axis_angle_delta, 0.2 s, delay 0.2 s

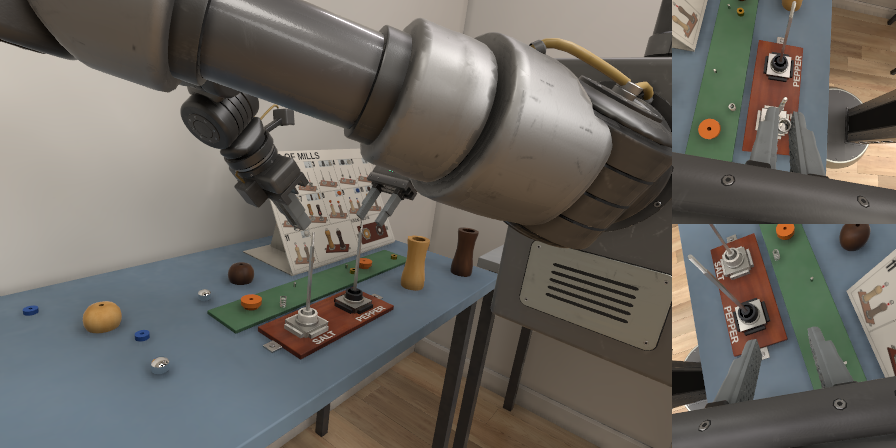R 510 -82 164, 6 64 -77, 100 -9 0, 47. L 445 187 213, -3 -64 -76, -100 5 0, 12. Camera -19 605 392, 65 -71 -28, -72 -69 9

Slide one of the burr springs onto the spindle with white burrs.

right position: 0.0 0.0 0.0
left position: 0.0 -2.0 0.0; gripper: 0.8
